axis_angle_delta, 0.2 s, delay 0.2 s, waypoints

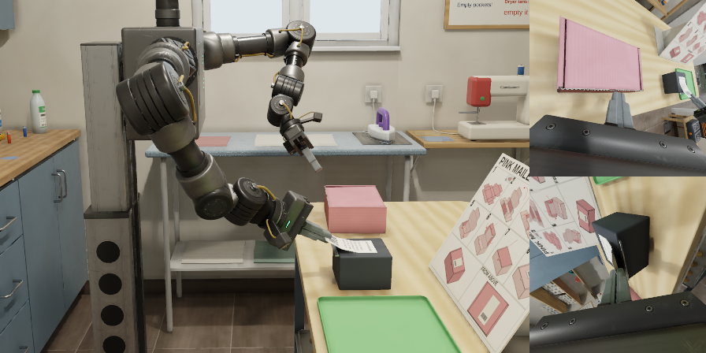R 409 -436 943, 83 31 -46, -49 1 -87, 0. L 451 41 986, 47 -54 -70, -31 -84 44, 0. Base. Camera 229 -1747 1385, 4 97 -23, 100 -4 -1

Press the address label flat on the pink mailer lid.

right position: 3.0 1.5 8.3; rotation: -0.06 0.99 -0.13 0.5; gripper: 0.0
left position: -0.1 0.1 0.1; rotation: -0.33 -0.90 -0.29 0.2; gripper: 0.0
base: 0.0 0.0 0.0
